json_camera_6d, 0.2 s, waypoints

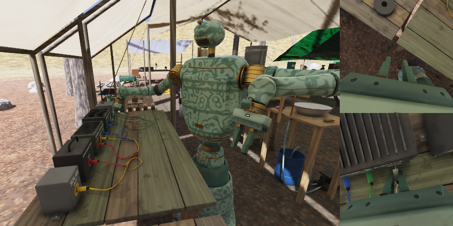R -424 31 1280, -37 91 19, -16 -26 95, 13. L 233 113 561, -34 94 6, -52 -24 82, 31. Base. Camera 447, -1 -96 -29
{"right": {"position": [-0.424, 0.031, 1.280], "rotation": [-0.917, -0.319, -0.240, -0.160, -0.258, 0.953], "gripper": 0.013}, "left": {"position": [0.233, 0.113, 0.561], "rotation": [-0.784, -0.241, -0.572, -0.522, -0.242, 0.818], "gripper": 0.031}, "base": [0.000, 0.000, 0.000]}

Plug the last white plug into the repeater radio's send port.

{"right": {"position": [-0.432, 0.033, 1.279], "rotation": [-0.914, -0.319, -0.253, -0.171, -0.263, 0.950], "gripper": 0.000}, "left": {"position": [0.233, 0.114, 0.561], "rotation": [-0.785, -0.240, -0.571, -0.522, -0.241, 0.818], "gripper": 0.031}, "base": [0.000, 0.000, 0.000]}
